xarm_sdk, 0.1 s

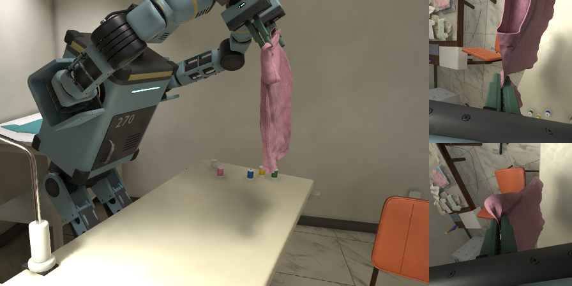R 624 -176 1309, 57 6 -82, -82 -6 -57, 4. L 605 52 1315, 57 -12 -81, -82 -8 -57, 3. Base. Camera 855 -1044 1303, -36 89 -27, 92 39 5
right.set_servo_cartesian([624.4, -175.7, 1308.8, -145.2, 0.8, -85.2])
right.set_gripper_position(34)
left.set_servo_cartesian([604.7, 52.2, 1315.4, -145.1, -8.2, -90.1])
left.set_gripper_position(19)
base.move(0.0, 0.0, 0.0)

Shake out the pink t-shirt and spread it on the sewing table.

right.set_servo_cartesian([619.7, -173.4, 1311.7, -144.9, 0.6, -85.1])
right.set_gripper_position(0)
left.set_servo_cartesian([599.9, 54.4, 1317.7, -144.8, -8.3, -90.2])
left.set_gripper_position(0)
base.move(-1.6, 1.1, 0.0)
